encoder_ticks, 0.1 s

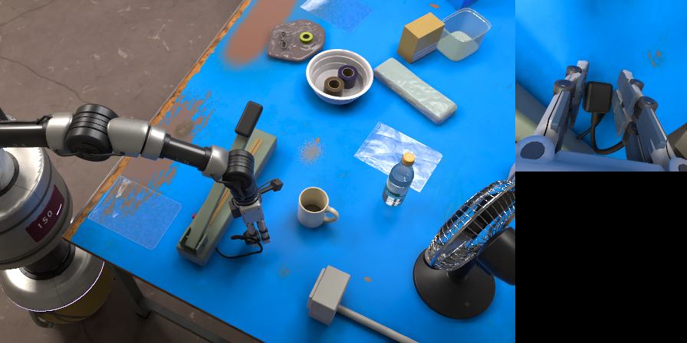R joints -14 72 42 -9 56 162, 723 144 66, 20 -7 -98, 58 -80 18, 38. Torso joints 8. Camera 954 -434 1376, -19 49 -85, 93 35 -1
1885,2867,2526,1951,2685,3889,38,8

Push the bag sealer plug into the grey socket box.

1885,2865,2524,1951,2689,3889,29,8
